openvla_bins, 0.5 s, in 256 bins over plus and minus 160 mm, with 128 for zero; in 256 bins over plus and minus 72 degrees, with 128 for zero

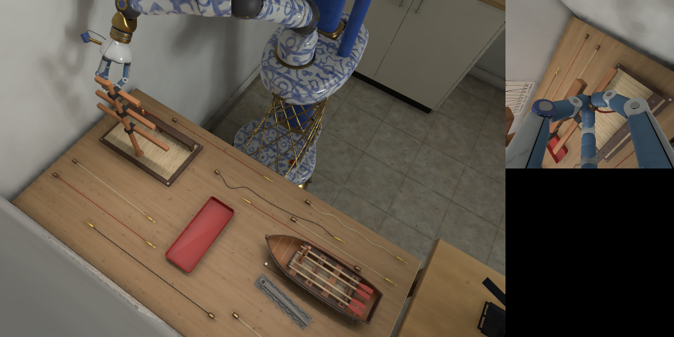R -451 -260 1108, -42 79 45, 37 -30 88, 6, tips 0 -9 145, 11 4 144, -12 5 144. Base. Camera 1152, 6 -47 -88

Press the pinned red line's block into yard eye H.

125 131 128 120 138 122 0 128 128 128 128 129 128 129 129 128 128 128 128
